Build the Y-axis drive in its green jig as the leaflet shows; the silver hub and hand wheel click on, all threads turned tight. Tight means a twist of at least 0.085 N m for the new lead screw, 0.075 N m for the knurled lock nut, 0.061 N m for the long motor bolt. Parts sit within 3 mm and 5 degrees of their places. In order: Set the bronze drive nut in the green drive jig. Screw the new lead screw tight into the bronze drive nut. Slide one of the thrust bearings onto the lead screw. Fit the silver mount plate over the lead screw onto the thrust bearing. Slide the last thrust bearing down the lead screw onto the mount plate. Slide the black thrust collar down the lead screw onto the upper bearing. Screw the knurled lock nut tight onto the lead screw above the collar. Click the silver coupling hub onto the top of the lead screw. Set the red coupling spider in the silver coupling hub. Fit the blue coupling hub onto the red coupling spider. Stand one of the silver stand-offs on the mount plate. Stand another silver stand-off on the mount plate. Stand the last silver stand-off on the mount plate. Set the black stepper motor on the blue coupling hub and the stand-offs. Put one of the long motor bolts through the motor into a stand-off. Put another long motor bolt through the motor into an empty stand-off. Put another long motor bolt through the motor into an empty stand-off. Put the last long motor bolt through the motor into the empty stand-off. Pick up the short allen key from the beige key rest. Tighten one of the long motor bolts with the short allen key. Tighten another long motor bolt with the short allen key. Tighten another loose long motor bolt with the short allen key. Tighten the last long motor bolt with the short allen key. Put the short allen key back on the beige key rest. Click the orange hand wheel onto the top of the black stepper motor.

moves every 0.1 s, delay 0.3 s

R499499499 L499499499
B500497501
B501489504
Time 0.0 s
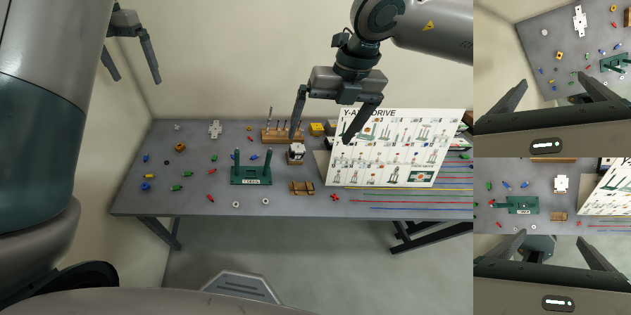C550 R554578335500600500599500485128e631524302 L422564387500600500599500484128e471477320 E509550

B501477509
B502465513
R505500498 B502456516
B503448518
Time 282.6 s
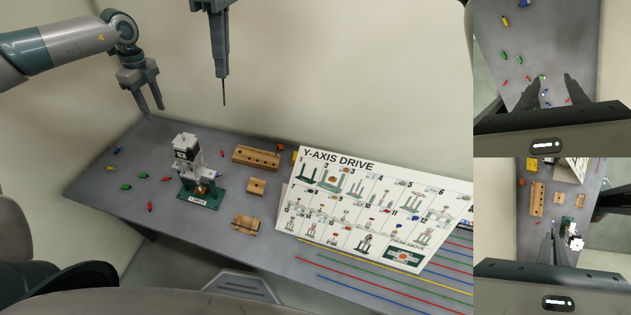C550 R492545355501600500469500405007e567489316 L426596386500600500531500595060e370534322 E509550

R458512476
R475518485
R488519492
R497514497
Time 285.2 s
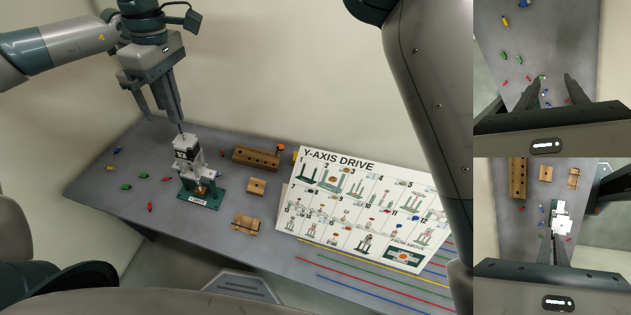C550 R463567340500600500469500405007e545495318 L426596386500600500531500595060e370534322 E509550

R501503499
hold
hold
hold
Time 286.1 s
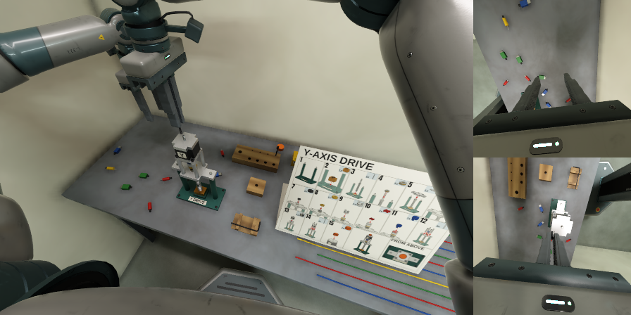C550 R463569340500600500469500405007e546497319 L426596387500600500531500595060e370534322 E509550

hold
hold
R501505498
R501510498
R501514499
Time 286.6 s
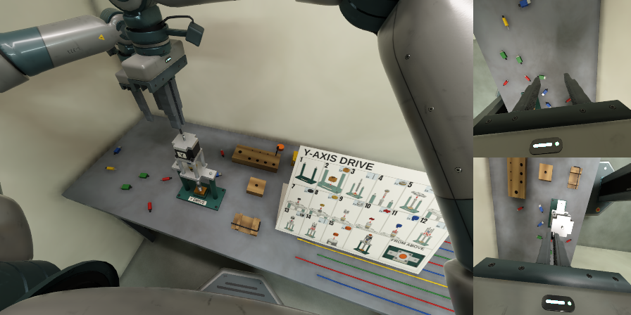C550 R463570340500600500469500405007e546497319 L426596387500600500531500595060e370534322 E509550

R501514499
hold
R501504498
hold
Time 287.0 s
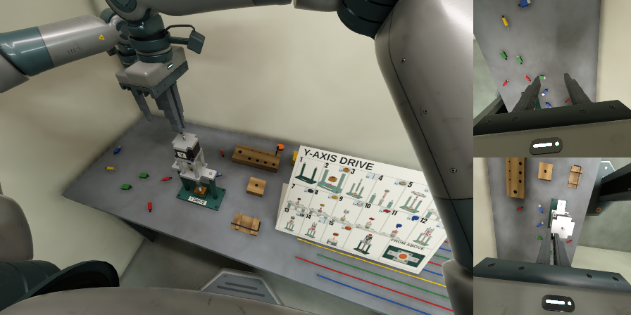C550 R463573340500600500469500405007e546498320 L426596387500600500531500595060e370534322 E509550

hold
hold
R501499499500500500509
hold
hold
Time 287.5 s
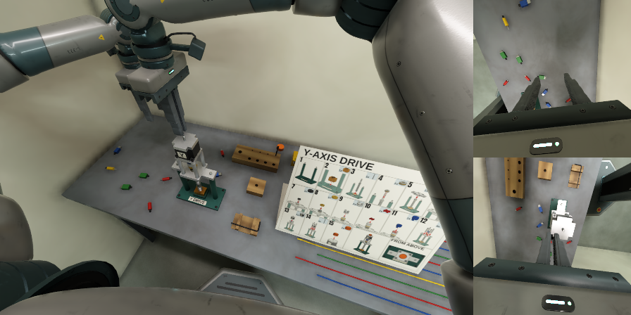C550 R463576340500600500469500405007e546500320 L426596386500600500531500595060e370534322 E509550

hold
R501498499
R501492499
R502484499
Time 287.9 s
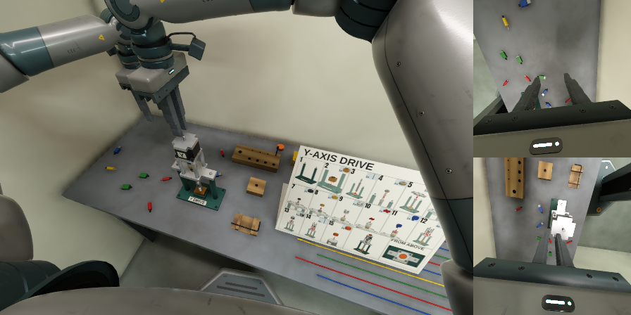C550 R463576340500600500469500405016e546500320 L426596386500600500531500595060e370534322 E509550

R506477500
R513477503500500500506
R525490509
R537508515
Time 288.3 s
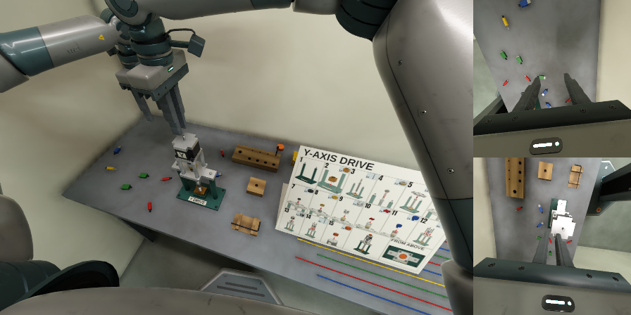C550 R463574340500600500469500405016e546499320 L426596386500600500531500595060e370534322 E509550

R549524520e542513509
R557532523
R561535524
R561537524
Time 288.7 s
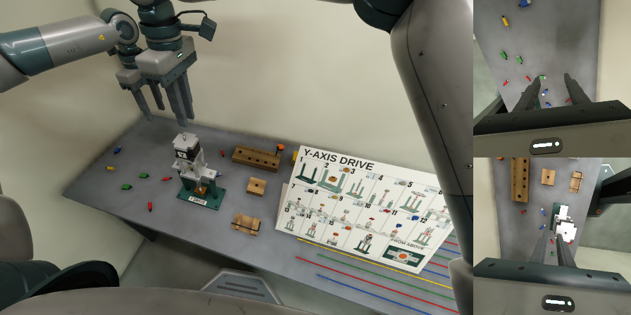C549 R468569342500600500469500405022e552497320 L426596387500600500531500595060e371534323 E509550

R561537524
R561537524
R562537525
R561537525e544526499
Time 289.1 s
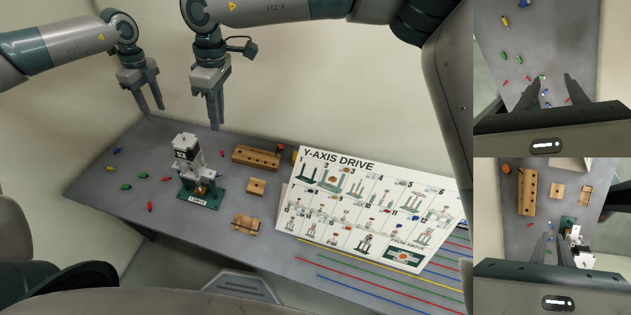C550 R489581351500600500469500405022e569504323 L426596386500600500531500595060e370534322 E509550

R562537525e542526497
R561537525e539526496
R561536525e537528495
R560537524e533528495
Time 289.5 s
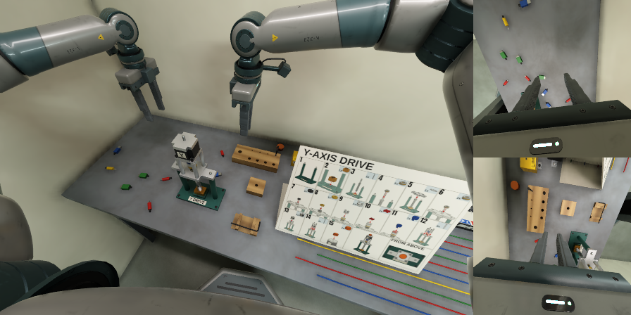C550 R508593359500600500469500405022e586513323 L426596386500600500531500595060e370534322 E509550

R554537521e529529495
R544536517e522526496
R528532511e512522499
R515525505
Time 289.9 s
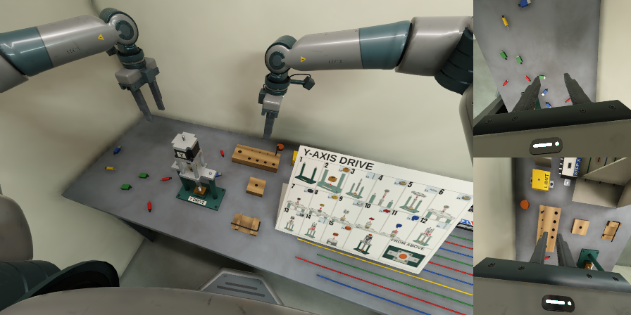C550 R531608369500600500469500405022e600521322 L426596386500600500531500595060e370534322 E509550

R506516501
hold
hold
hold
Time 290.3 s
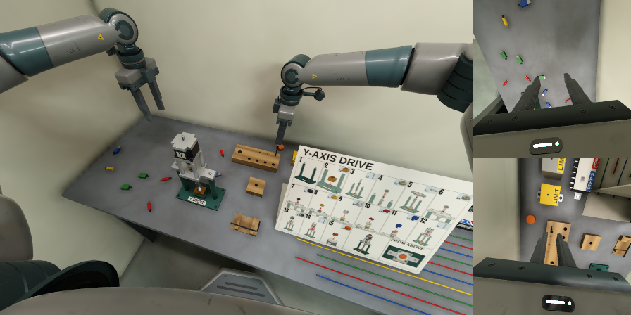C550 R542620374500600500469500405022e605529321 L425596386500600500531500595060e369534322 E509550

hold
R500506499500500501500
R500514499
R500520499
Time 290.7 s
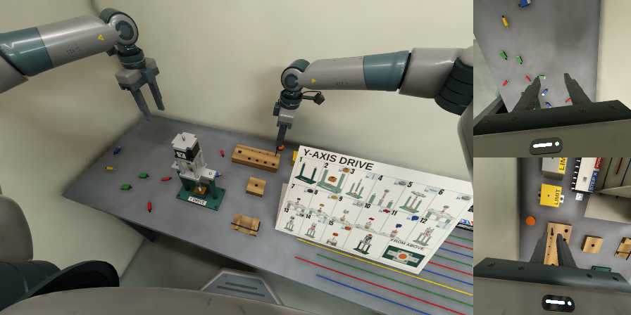C550 R543622374500600500469500405022e606530321 L426596386500600500531500595060e370534322 E509550

R500519499
R500513499
hold
R501501499
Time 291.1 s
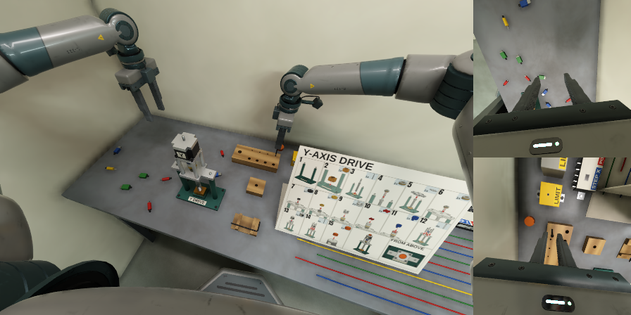C550 R543626374500600500469500405022e606533321 L426596386500600500531500595060e370534322 E509550

hold
R501499499500500500485
hold
hold
hold
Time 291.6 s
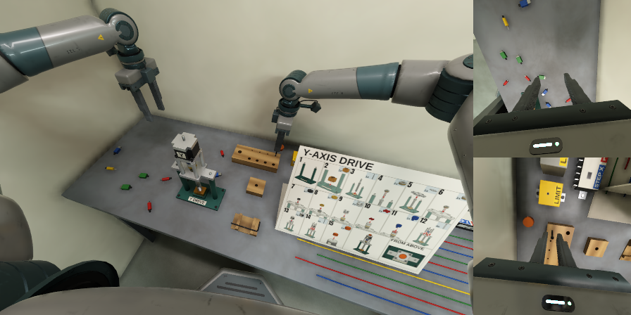C550 R543629374500600500469500405022e605535322 L426596386500600500531500595060e370534322 E509550

hold
R501499498500500500497
R501499498500500500506
hold
hold
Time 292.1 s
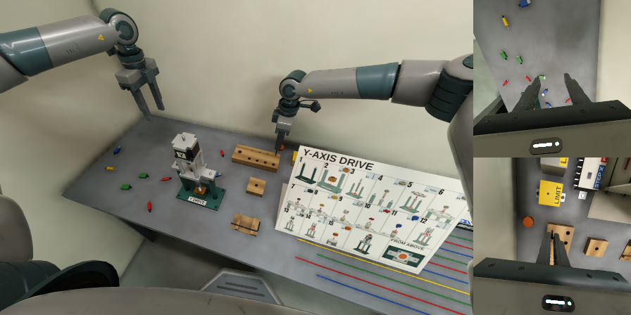C550 R543629374500600500469500405007e605535322 L426596386500600500531500595060e370534322 E509550

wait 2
R501492499
R500482499
R499464499
R498448497
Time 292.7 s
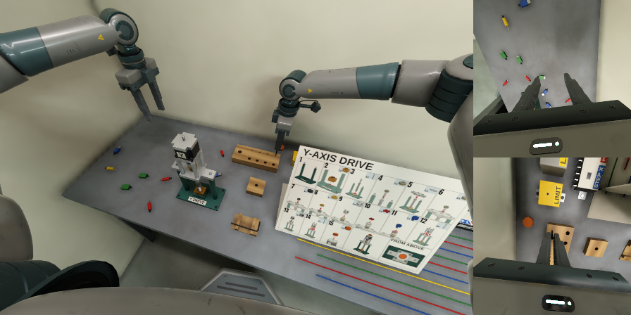C550 R543629374500600500469500405007e605535322 L426596386500600500531500595060e370534322 E509550

R493436494e497464494
R487430490
R482428488
R480427487
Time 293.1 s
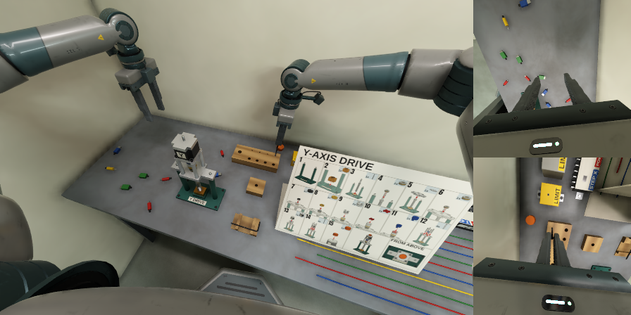C550 R542619374500600500469500405007e606530320 L426596386500600500531500595060e370534322 E509550

R480428487
R480428487e483463493
R480428487e481462492
R479428486e479463491
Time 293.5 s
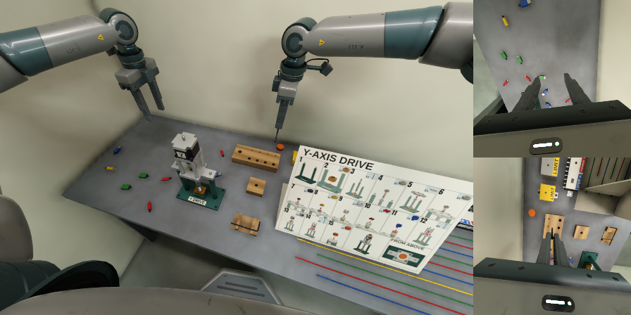C550 R538598372500600500469500405007e604515318 L425596386500600500531500595060e370534322 E509550

R477430485e476465491
R473433483
R464441478
R455452473
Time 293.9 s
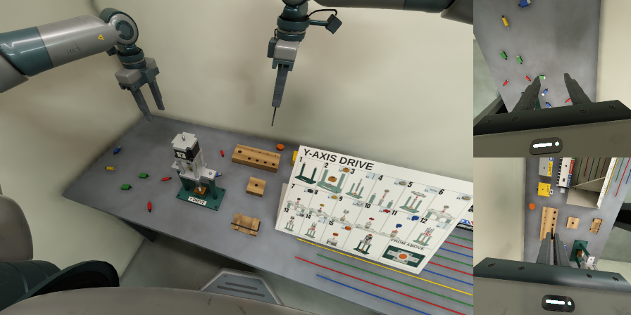C550 R530570367500600500469500405007e598502315 L426596386500600500531500595060e370534322 E509550

R445469467
R439482464
R436492463e455486500
R436497462e453488500
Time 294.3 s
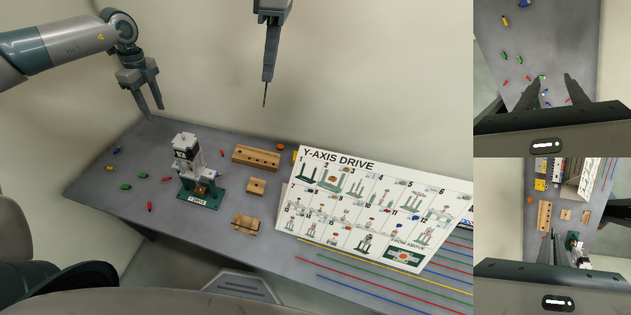C550 R518549361500600500469500405007e588490312 L426596386500600500531500595060e370534322 E509550

R437499462e452489498
R439501463
R448506469
R459512476
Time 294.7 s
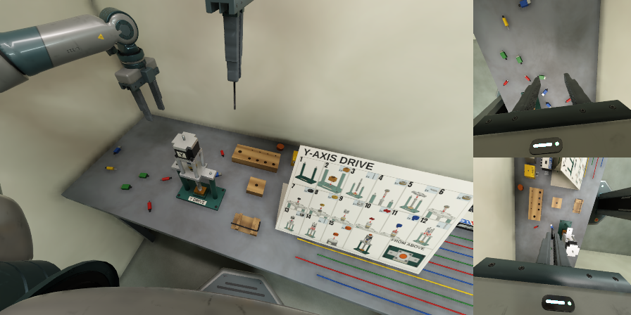C550 R496544349500600500469500405007e573484311 L426596387500600500531500595060e370534322 E509550

R476518485
R489519492
R498514496
hold
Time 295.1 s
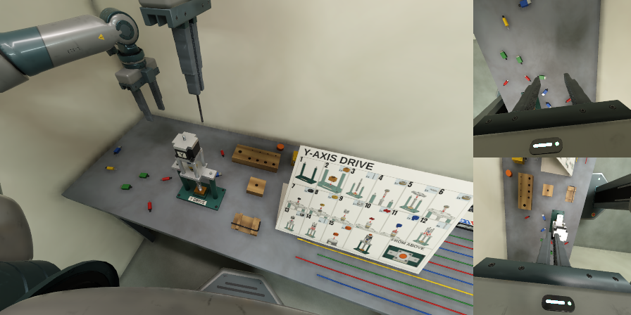C549 R477546338500600500469500405007e558482311 L426596387500600500531500595060e370534322 E509550

hold
hold
hold
R501499499
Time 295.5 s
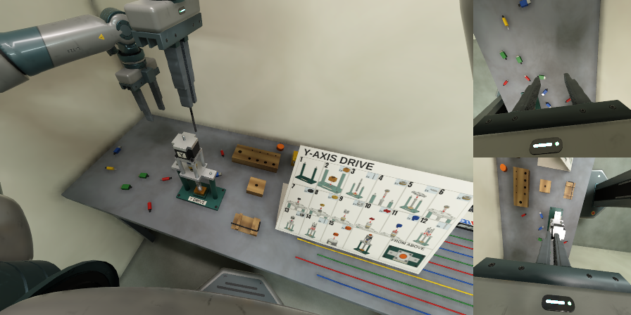C550 R474552336500600500469500405007e556484312 L426596387500600500531500595060e370534322 E509550

R501502499
R501509499501500501500
R501519499
R501529499
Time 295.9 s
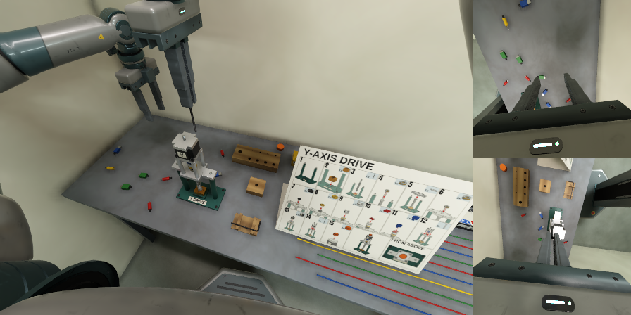C550 R474552336500600500469500405007e556484312 L426596387500600500531500595060e370534322 E509550

R501534499
R501531499
R501522499
R501511498
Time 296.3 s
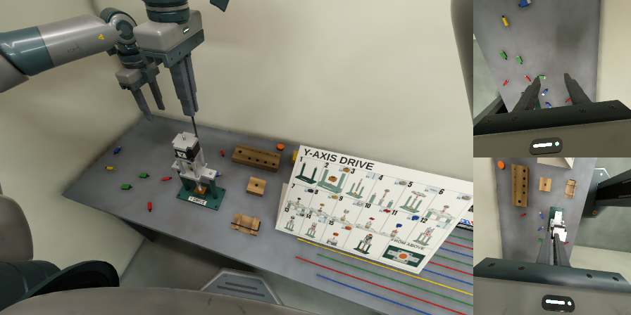C550 R474559336499600500469500405007e557486314 L426596387500600500531500595060e370534322 E509550

R501505498
R501503498
R501503499
R501504499
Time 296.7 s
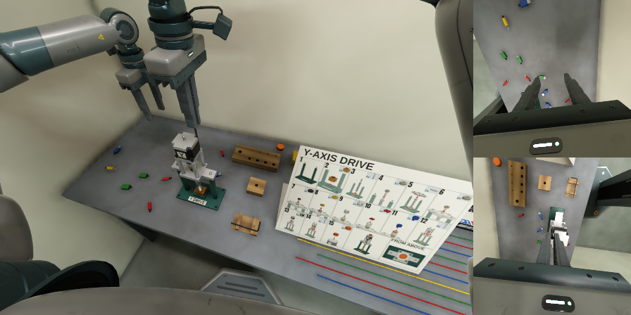C550 R474567336499600500469500405007e557490316 L426596386500600500531500595060e370534322 E509550

R501503499
hold
hold
hold
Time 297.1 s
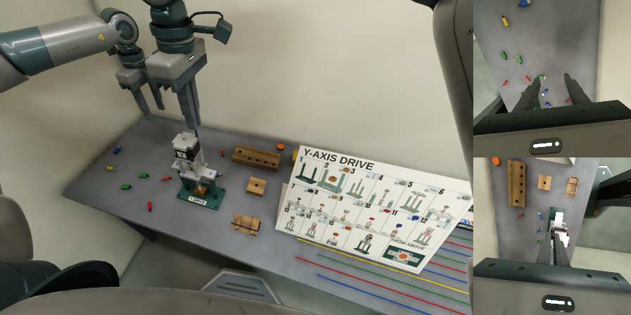C550 R474568336499600500469500405007e557490316 L426596387500600500531500595060e370534322 E509550

R501502499
R501504499
hold
hold
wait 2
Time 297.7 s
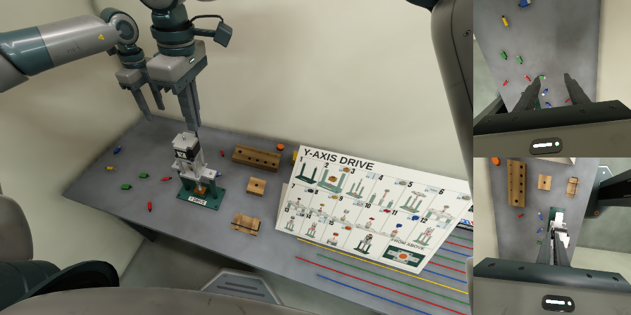C550 R474569336499600500469500405007e557491317 L426596387500600500531500595060e370534322 E509550

R501504498
R501510498
R501515498
R501514499e496506503
R500510499
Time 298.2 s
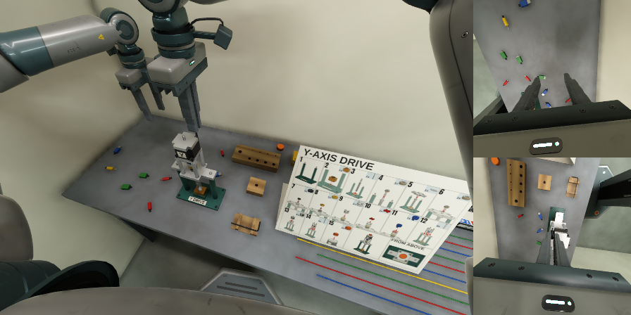C550 R474570336499600500469500405007e557491317 L426596387500600500531500595060e370534322 E509550

hold
hold
hold
R501499499500500500510
